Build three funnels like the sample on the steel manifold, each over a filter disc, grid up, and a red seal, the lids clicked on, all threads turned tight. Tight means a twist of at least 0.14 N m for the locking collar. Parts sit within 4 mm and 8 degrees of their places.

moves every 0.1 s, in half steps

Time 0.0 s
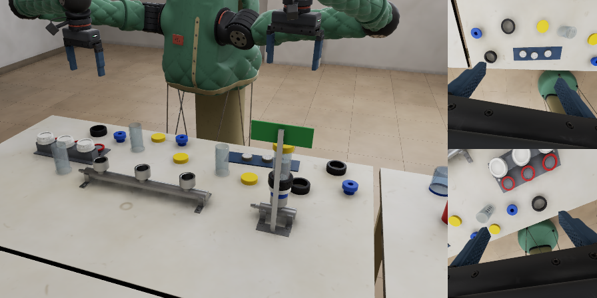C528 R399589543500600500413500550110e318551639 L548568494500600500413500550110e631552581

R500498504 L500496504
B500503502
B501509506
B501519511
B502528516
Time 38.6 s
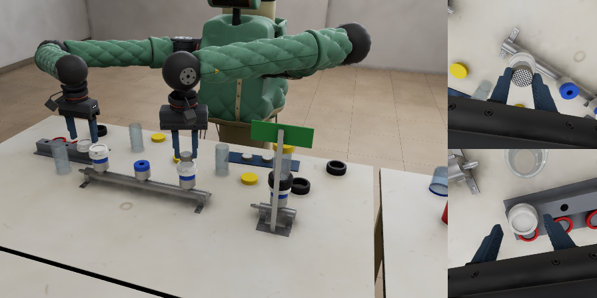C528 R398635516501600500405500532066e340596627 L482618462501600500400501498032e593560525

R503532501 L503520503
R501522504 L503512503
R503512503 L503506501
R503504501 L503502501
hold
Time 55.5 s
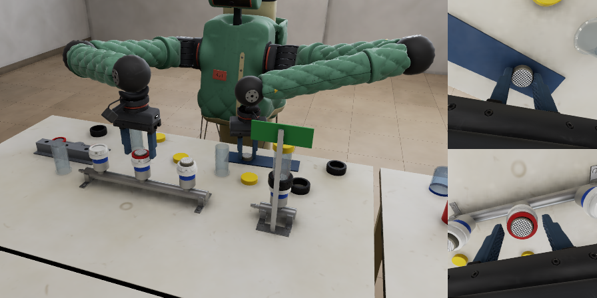C528 R451622472500600500405500532062e384585579 L523648516500600500400500498032e645570541

R492456509 L494454500
R467450528 L477428495
R437462551 L456412488e451460487
R410486571 L428410482e425450477
R395508584 L409414476
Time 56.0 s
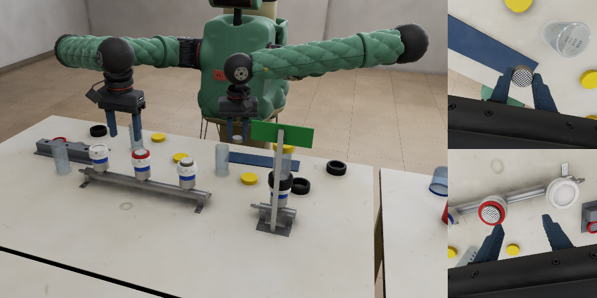C528 R437615483500600499405500532062e374582588 L513629513500600500400500498032e638562540

R390522588 L394432468
R393528589 L387450464
R395530588 L383468461e375480460
R393532589e423530591 L380478462e370484464
R393532589e428528594 L376482464e364492466
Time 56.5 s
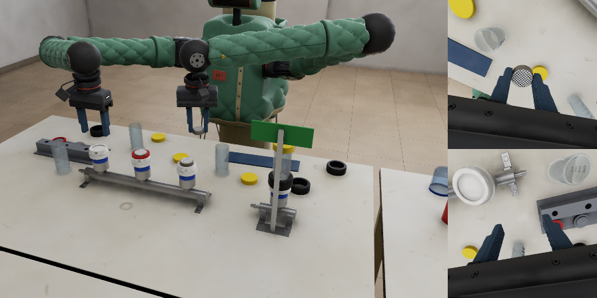C528 R410623505500600499405500532062e350588612 L483620503500600501400500498032e610553532

R395532588e434530594 L376482464e365502469
R396534586e441532596 L377482461e365506474
R396534586e446532596 L381486460e365512480
R397534588e452532601 L379484461e360514486
R398532587e457532599 L379484461e358520491
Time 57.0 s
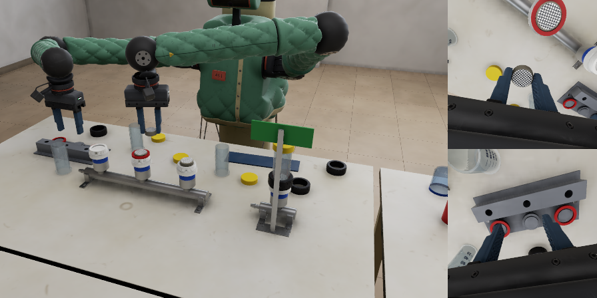C528 R385631525500600499405500532062e334595640 L454616494501600501400501498032e577553527

R411530574e467528585 L382482462e360524497
R424528564e477524571 L385484461e355528502
R446522546e485518549 L395486464e362530509
R466516530 L412490471e377530512
R486506515 L435490477
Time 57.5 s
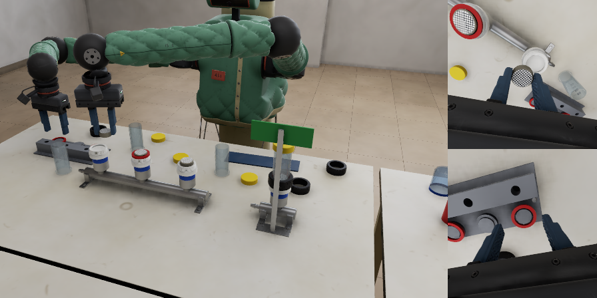C528 R366639540500600500405500532062e328599659 L424613484500600501400500498032e546556529

L457492485
L482494491
R503496501
hold
hold
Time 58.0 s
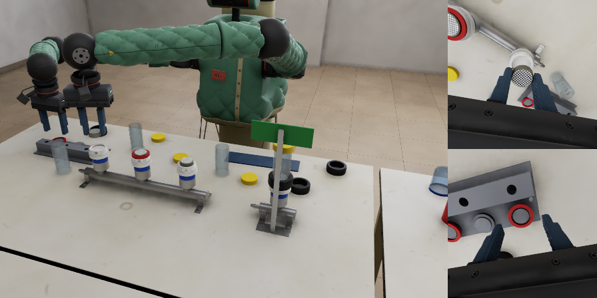C528 R366639540500600500405500532062e328599660 L419612483500600500400500498032e538558530

hold
hold
R504496499
R506496498 L506496500
R506496498
hold
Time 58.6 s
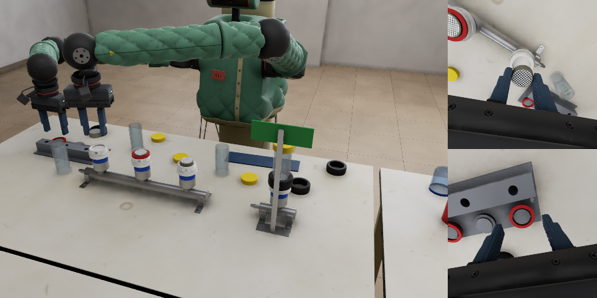C528 R366639540500600500405500532062e328599659 L420612482500600500400500498032e539558530

hold
R503510501 L503512503
R503524501 L505526503
R503532501 L505534503
R503530501 L503530501
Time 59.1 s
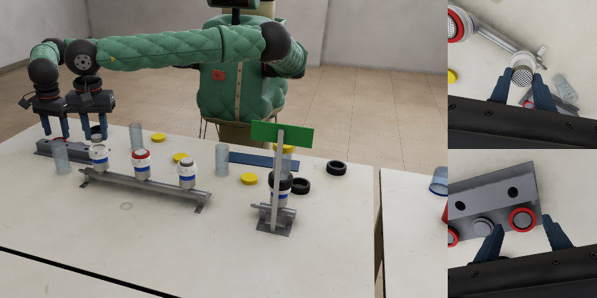C528 R366644540500600500405500532062e328601659 L420617483500600500400500498032e539560529

R503520501 L503524501e480522496
R503514503 L503520501
L503512503
R503500501 L503508501
hold
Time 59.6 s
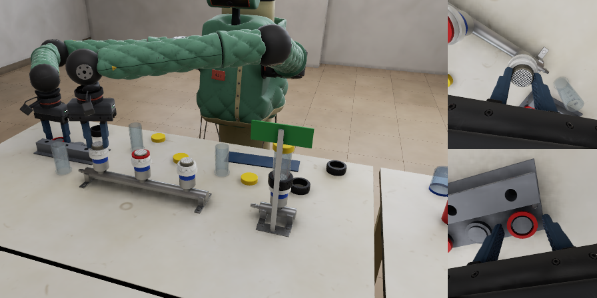C528 R366648540500600500405500532062e327602660 L420622483500600500400500498032e540562528

hold
hold
R503496501500500500472 L503498503500500500518
hold
hold
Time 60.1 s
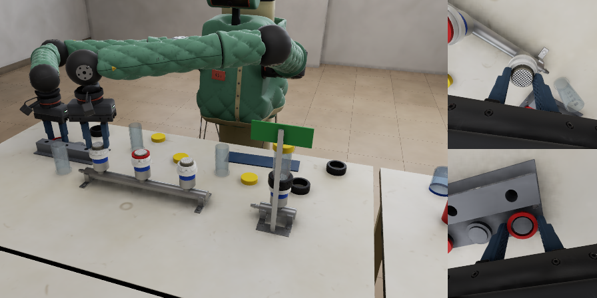C528 R367648540500600500405500532046e327602660 L420622483500600500400500498047e539562528

hold
hold
hold
R503482501 L503484501
R503458501 L503464503
R508436497 L510452522
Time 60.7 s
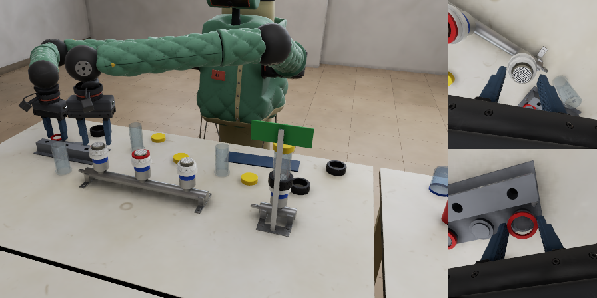C528 R367643540500600500405500532046e327602660 L420618483500600500400500498050e539561528

R520426489 L519454557e513476506
R538434475 L528472590500500500512e531472504
R556452460 L534496613e540476501
R564472453 L538516624e541486497
R562480454 L538524631e537488498
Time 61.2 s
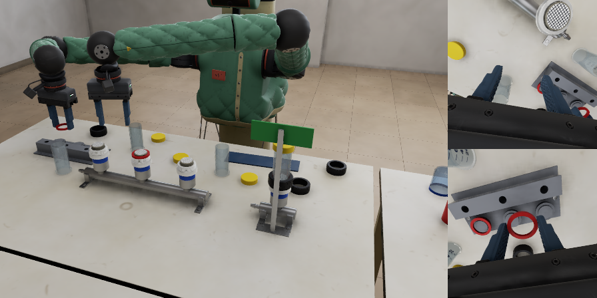C528 R378631531500600500405500532046e331596648 L428616508500600499400500498062e551552529

R549484463 L535520623e530490501
R534488476 L533516609e521494499
R523492486 L527512592e512500498
R513494494 L520510565e504502499
L511506539e495508497
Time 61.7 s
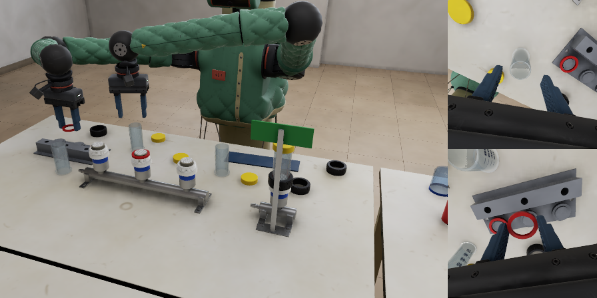C528 R384629526500600500405500532046e334595640 L434620530500600499400500498062e559547531

hold
hold
hold
hold
R503496503
R501496504
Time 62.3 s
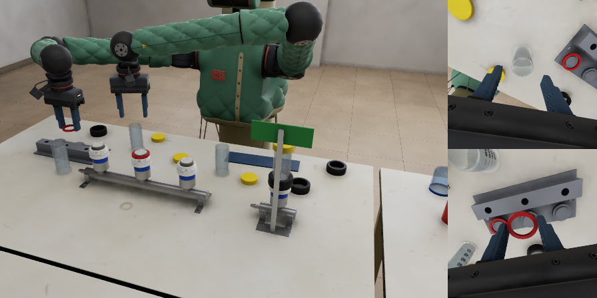C528 R384629526500600500405500532046e334595640 L434621532500600500400500498062e560547531

R501496504 L501496502
hold
hold
hold
L504512501
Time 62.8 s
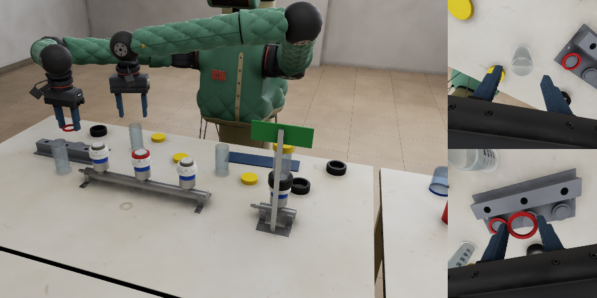C528 R384629526500600500405500532046e334595640 L434621532500600500400500498062e559547531

L504526501
L504540501
L503542501
L503542501
L503536501e484524491
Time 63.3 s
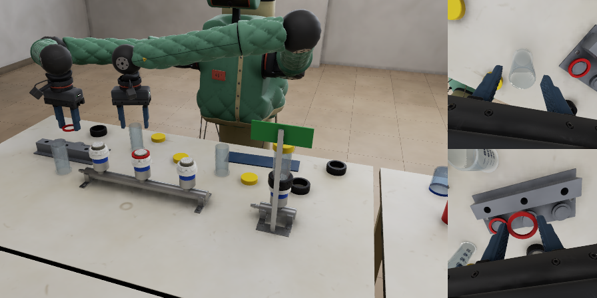C528 R384629526500600500405500532046e334595640 L434632532500600500400500498062e559552528

L503526501
L503514501
L503504501
hold
hold
L503498501500500500466
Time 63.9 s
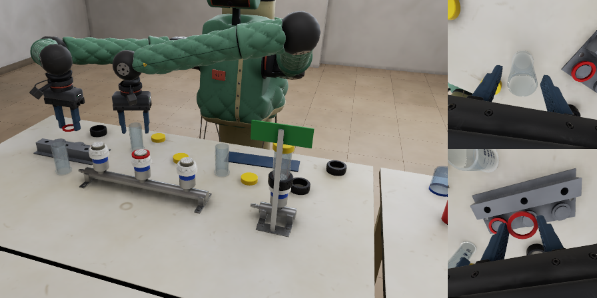C528 R384629526500600500405500532046e334595640 L434635532500600500400500498062e558553528

hold
hold
hold
hold
hold
L503484501
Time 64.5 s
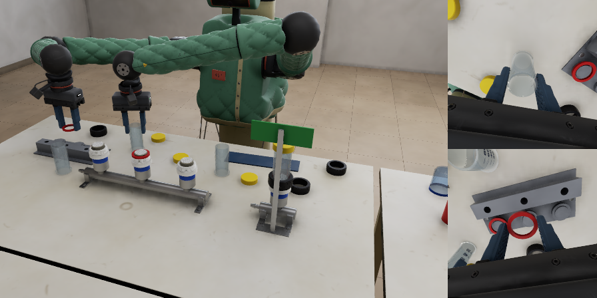C528 R384629526500600500405500532046e334595640 L434635532501600500400501498040e558553528

L504464501
R513492496 L522446497
R534488482e515494463 L550442492e544482504
R560480465e528488440 L583452483e572486501
R582474449e538486420 L606468477e594498498
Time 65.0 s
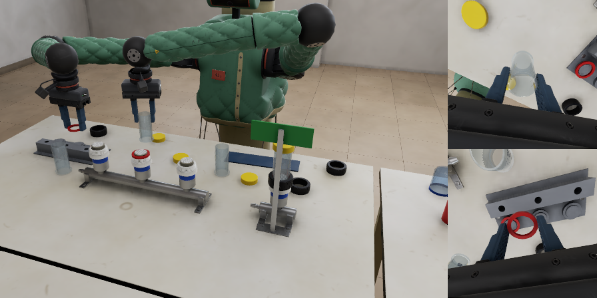C528 R392627521500600500405500532046e336593635 L446623529500600500400500498040e568548529

R598470435e552486402 L620478474e607506498
R609468429e560484395 L623484476e610510501
R611466429e568482395 L621482476e605512505
R614466430e574482395 L623482475e611516509
R615466427e581484395 L623482475e610520513
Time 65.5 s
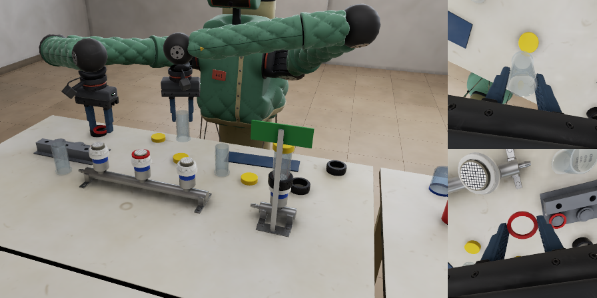C528 R419620503500600500405500532046e351587611 L476620523500600500400500498040e599548531

R615470427e587486397 L623484475e609522518
R619474426e594486398 L624482473e609524522
R615478427e599488405 L622482474e606528526
R615482427e604492408 L612484477e596528527
R615484427e612494412 L601486481e583528527
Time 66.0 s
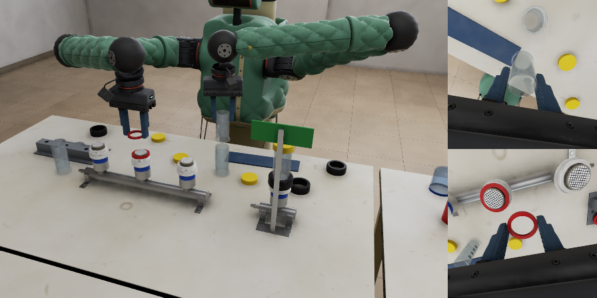C528 R449614484500600501405500532046e374581588 L507616516500600500400500498040e628553539

R616486425e619496414 L580486486e563524523
R612486426e623496420 L556490490e541518514
R604486433 L530492496
R590486442
R573490452
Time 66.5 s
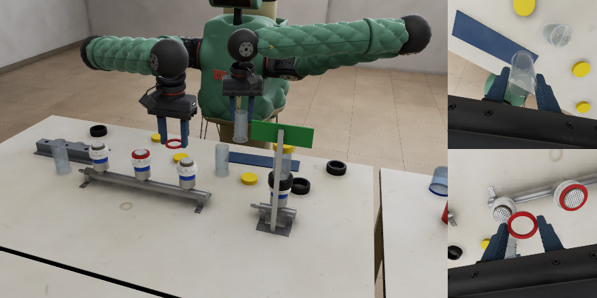C528 R476611466500600501405500532046e403578570 L518615513500600500400500498040e640556544

R554492465 L497496503
R530494482
hold
R501496502
hold
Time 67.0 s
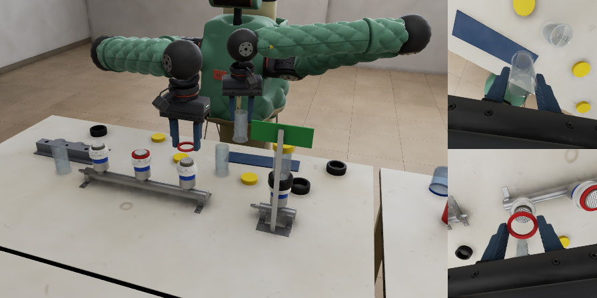C528 R482611462500600500405500532046e412578566 L518615513500600500400500498040e640556544

hold
hold
hold
R495498504 L497496503
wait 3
L499498503
R499500504
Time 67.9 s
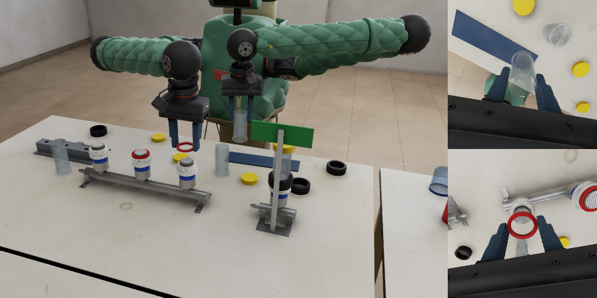C528 R482611462500600500405500532046e412578566 L517615513500600500400500498040e640556544

R499512504
R497526503
R499536503
R499536503
R499528503
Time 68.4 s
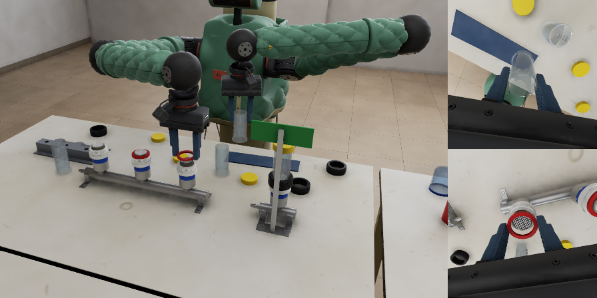C528 R482618462500600500405500532046e410581566 L517615513500600500400500498040e639556544

R499522503
R499516504
R499510504
hold
hold
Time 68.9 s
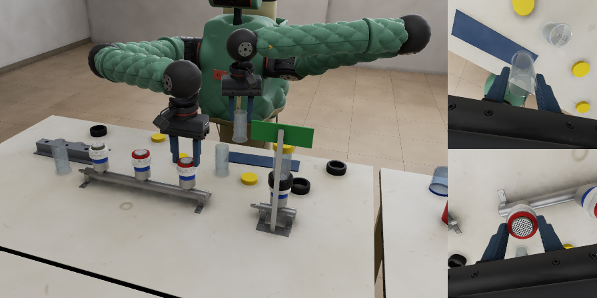C528 R482622462500600500405500532046e409584566 L517615514500600500400500498040e639556544

R501500502500500500516
hold
hold
hold
R497482505
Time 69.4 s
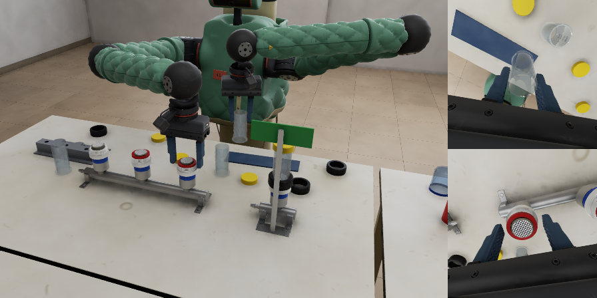C528 R482623462500600500405500532062e409584566 L517615513500600500400500498040e639556544

R497462505
R482450517
R460450537
R427466558 L491488499
R407488576 L478470493
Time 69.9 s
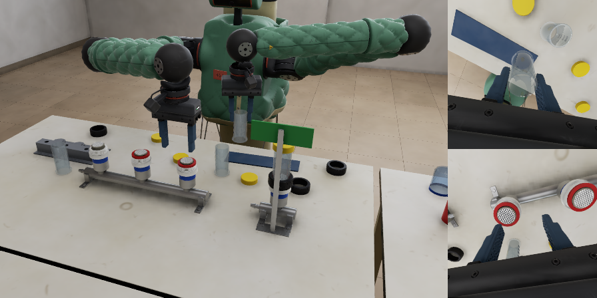C528 R474614469500600500405500532062e401579571 L517615513500600500400500498040e639556543

R394510586 L457458479
R395522588e391526564 L435452463
R398530585e398526568 L418458450
R398534587e403530571 L404468442e394482462
R397536588e405534576 L395474438498500501500e381486460
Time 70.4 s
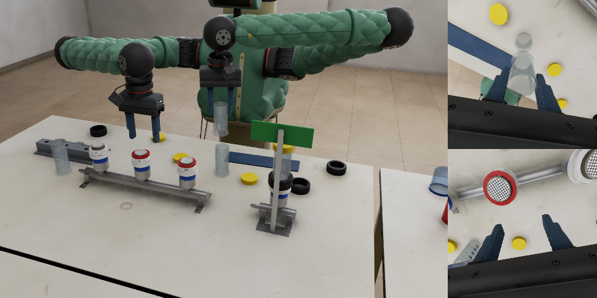C528 R448620490500600499405500532062e371584589 L500605503500600501400500498040e621550537

R400536586e412534578 L393476439e378492463
R398536587e416536583 L395476438e377498466
R398538587e420536588 L394476436e369502468
R402536584 L394476436e368506473
R402536584 L394476436e364512478
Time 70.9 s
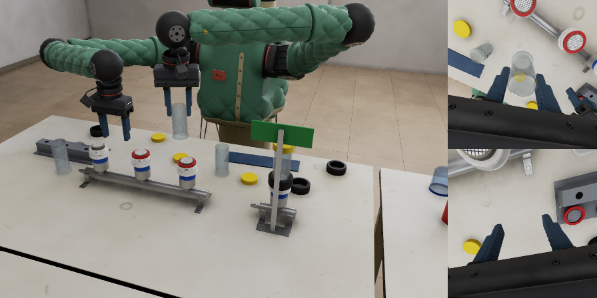C528 R423630511500600499405501532062e349591613 L473600486501600500400501498040e592547531

R407534580 L402478440e368516483
R419534572 L413482447e378518488
R439528556 L433482457
R456522540 L454488469
R478512522 L477492482
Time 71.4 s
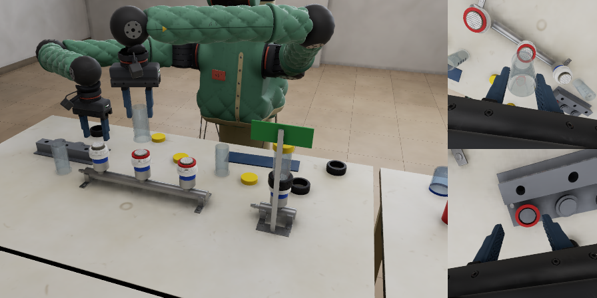C528 R403638527501600500405501532062e336596634 L452596474501600500400501498040e567549529

L493494492
R501498504
hold
L501498504
hold
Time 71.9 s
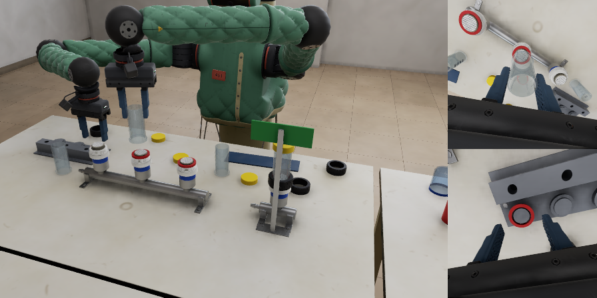C528 R402639529500600500405500532062e336597636 L450595473500600500400500498040e564549529

R502496499
R506496498 L506498500
hold
hold
R503496501 L503496503
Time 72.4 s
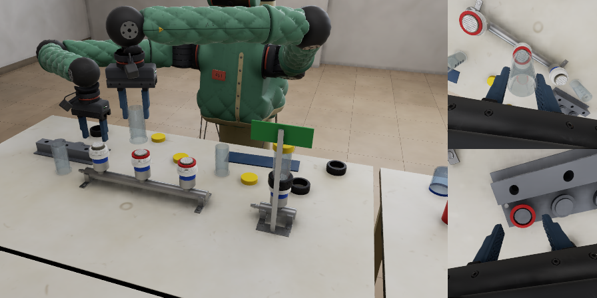C528 R402639528500600500405500532062e336597635 L451596472500600500400500498040e565549529

hold
hold
R502508499 L504508501
R502522499 L504522501
R501532502 L504530501
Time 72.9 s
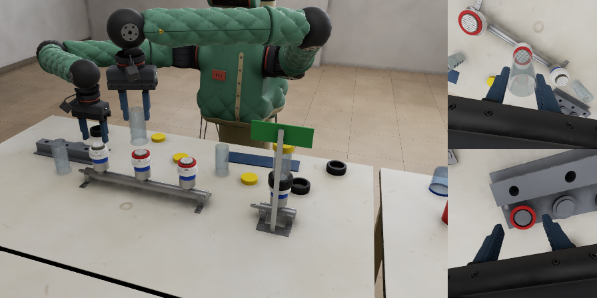C528 R402641528500600500405500532062e336598635 L451598473500600500400500498040e565550528

R501530502 L503530501e487522492
R501524502 L503526501e487520492
R503516501 L503520503e485520492
L503514501e485520492
L503506501
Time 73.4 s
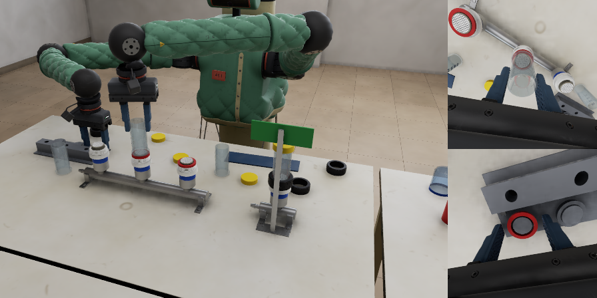C528 R402648528500600500405500532062e335601635 L451605473500600500400500498040e566552527

R503496501 L503500501
hold
hold
R503496501500498500472 L503498501500500500522
hold
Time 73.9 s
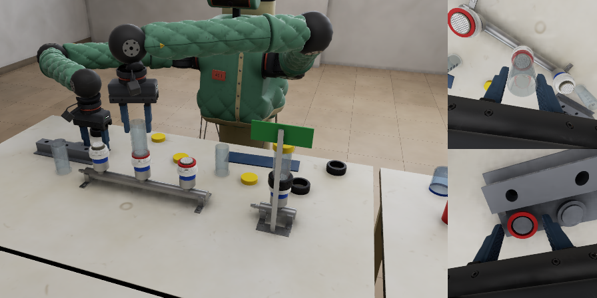C528 R402648528500600500405500531062e335601635 L451605473500600500400500498054e566553527

R503496501500500500500
hold
hold
hold
hold
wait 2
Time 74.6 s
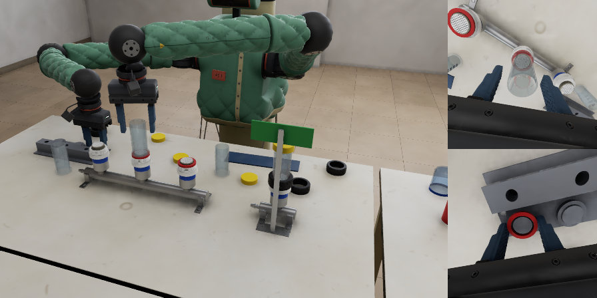C528 R402648528500600500405500532046e335601635 L451605473500600500400500498062e566553527

R503476501 L503488501
R502450499 L503478501
R506424487e514470474 L503462503
R514412472 L505454503
R526414445 L520444508
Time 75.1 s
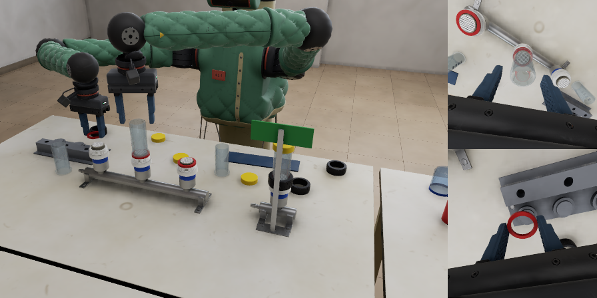C528 R404632524501600500405501532046e337595632 L451598473500600500400500498062e566550528

R535428421 L540444518e519484506
R540438406 L569464530e557486506
R541438404 L592494543e587496502
R541442404 L604528547e602514497
R541446404 L600542546e599522498
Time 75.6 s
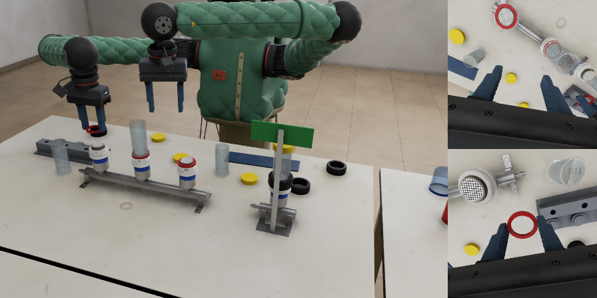C528 R413617500501600501405501532046e351586611 L471596482500600499400500498062e586546531

R538456407 L595558544e592530498
R533468417 L590564541e589536500
R525478437 L588566542e587538502
R519484458 L588566542e583540503
R510490480 L581558540e573538505
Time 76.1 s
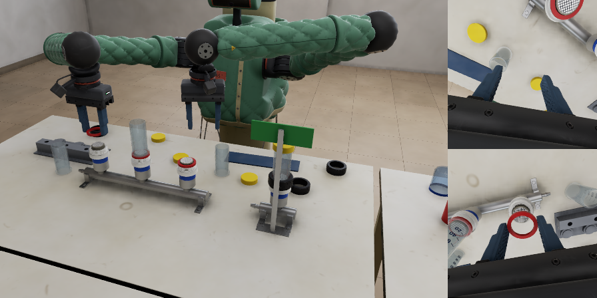C528 R420611483500600500405500532046e366582595 L494613492500600499400500498062e611552533

L571552535e563534506
L551538527
L536526519
R498498501 L518512511
L506504506
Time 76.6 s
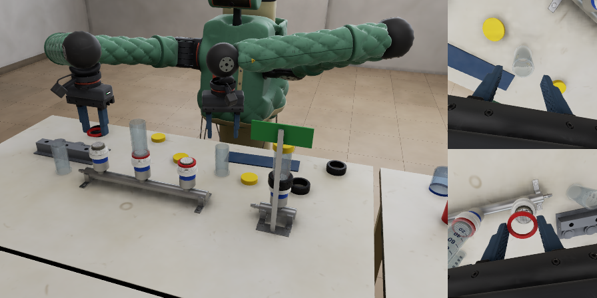C528 R420611482500600500405500532046e367581594 L504621497500600500400500498062e625557535

hold
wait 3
R497496505 L497496503
hold
R497496505
hold
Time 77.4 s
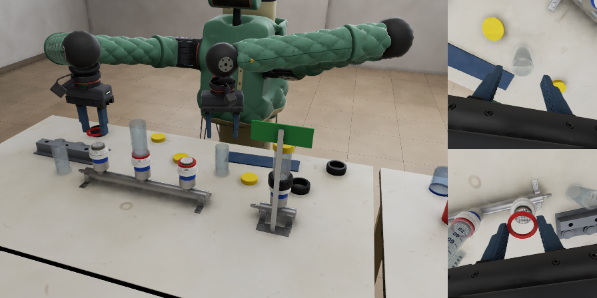C528 R420611482500600500405500532046e366581595 L504621497500600500400500498062e624557535

hold
R499514503 L498512501
R499530503 L498526501
R497540503 L498540501
R499536503 L499544503e491522486
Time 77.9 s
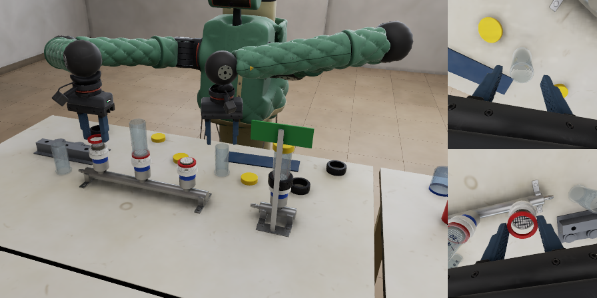C528 R420616482500600500405500532046e365584595 L504626496500600500400500498062e624560534

R499528504 L499542504e489520487
R499522504 L501534504e489520487
R499514503 L501524502e490518489
R501510502 L501514502
L499506503
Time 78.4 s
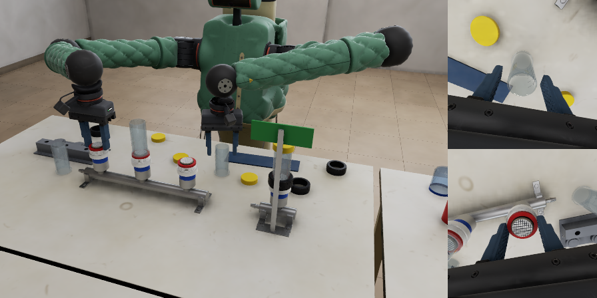C528 R420622482500600500405500532046e364587595 L504635497500600500400500498062e624562533

hold
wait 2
R501500502500500500516 L499496503501500502466
hold
L501496502500500500500
hold
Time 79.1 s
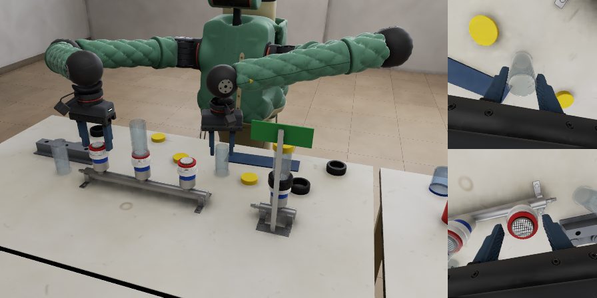C528 R420622482500600500405500532062e364587595 L504635497499600500400499498043e624563533

hold
hold
R499484504 L499486503
R497464503 L498466501
R479452511 L493438492
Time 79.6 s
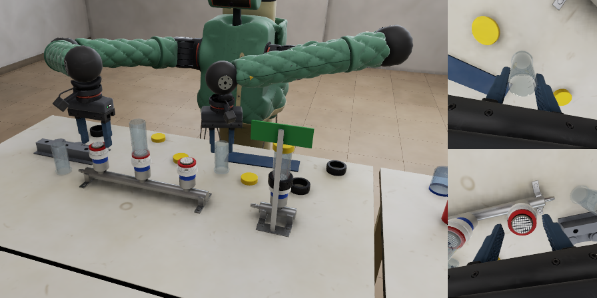C528 R419618483500600500405500532062e365586595 L504631496500600500400500498039e624562533

R449454525 L483414474e465472497
R412474540 L466400455e444468491
R390502548 L451396436e423468486
R383524548 L446400421e409474482
R396530543 L443404414e398478480
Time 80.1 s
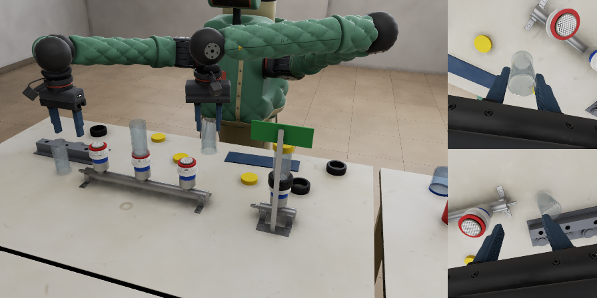C528 R396617492501600500405501532062e354586608 L494606481500600501400500498039e612553533

R419522536 L444420415e396488478
R444514527 L447442419e395498476
R468508517 L457464428e406506479
R488502508 L469478447e425510483
L483488470
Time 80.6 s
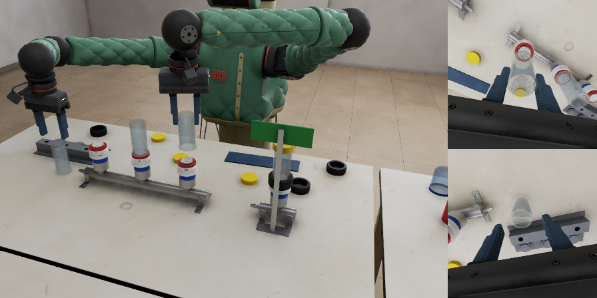C528 R385621497501600500405501532062e347589616 L482595463500600501400500498039e592550529

L494494487
hold
hold
hold
hold
L504498501
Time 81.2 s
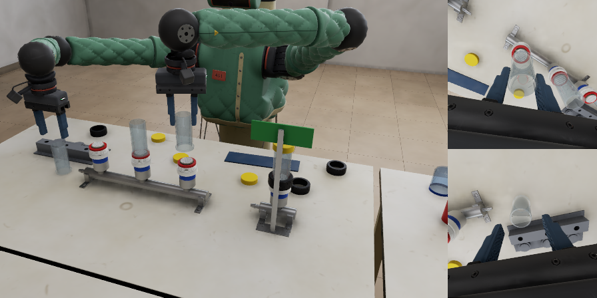C528 R385621497501600500405501532062e347589616 L481595462500600500400500498039e590550529

R506496500 L506498500
L507498502
L505498503
hold
hold
R504512501 L504512499
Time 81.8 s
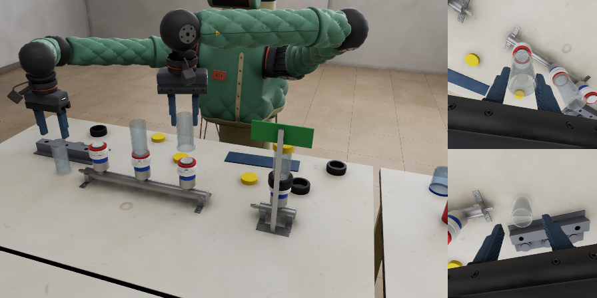C528 R385621497500600500405500532062e347589616 L482595462500600500400500498039e590550529

R505526503 L506526498
R505540503 L504534499
R503542503 L503530501
R503542503 L503524503
R501534504e505516490 L505518503e487514492
